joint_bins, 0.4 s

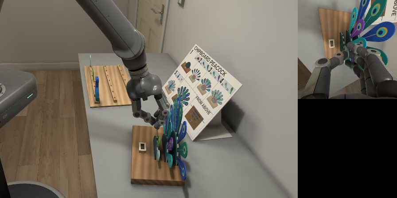R joints -19 18 -5 120 -3 24 -8, 596 145 173, 36 9 -93, 90 23 38, 0, tips 0 -10 175, 30 5 176, 0 11 178, -30 3 176. Torso joints 752. Base. Camera 672 -567 694, -12 84 -53, 97 21 11

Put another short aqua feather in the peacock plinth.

129 132 129 129 130 122 129 0 128 128 128 128 128 128 128 128 128 128 128 128 128 128 128 128
